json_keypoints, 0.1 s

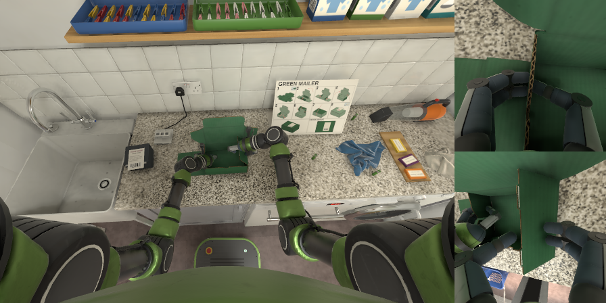R 546 -60 115, 25 28 -93, 13 -96 -25, 40, tips 0 -29 130, 12 27 131, -12 30 131. L 583 114 11, 64 4 -77, 6 -100 0, 0, tips 0 7 127, 12 -8 129, -12 -9 128. Base. Head 0 60. Camera 96 -1 895, 50 0 -86, 0 -100 0
{"right": {"points": [516.3, -93.9, 226.7, 542.0, -31.4, 123.0, 549.8, -89.3, 107.6], "thumb": [0.0, -28.9, 129.6], "index": [11.5, 27.3, 130.7], "middle": [-11.5, 29.9, 131.2]}, "left": {"points": [506.6, 109.0, 102.8, 583.9, 104.3, 10.5, 582.6, 124.3, 10.6], "thumb": [0.0, 6.5, 127.2], "index": [11.5, -8.3, 129.2], "middle": [-11.5, -8.7, 128.2]}, "base": [0.0, 0.0, 0.000], "head": [-0.001, 1.046]}

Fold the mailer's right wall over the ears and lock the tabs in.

{"right": {"points": [511.5, -51.6, 205.8, 541.5, 0.8, 97.8, 548.1, -57.9, 87.8], "thumb": [0.0, -28.7, 129.6], "index": [11.5, 28.5, 130.7], "middle": [-11.5, 27.2, 130.2]}, "left": {"points": [504.0, 108.7, 88.8, 581.9, 103.6, -2.9, 580.6, 124.1, -2.8], "thumb": [0.0, 1.3, 124.7], "index": [11.5, -3.2, 127.4], "middle": [-11.5, -2.8, 127.6]}, "base": [0.0, -0.1, 0.000]}
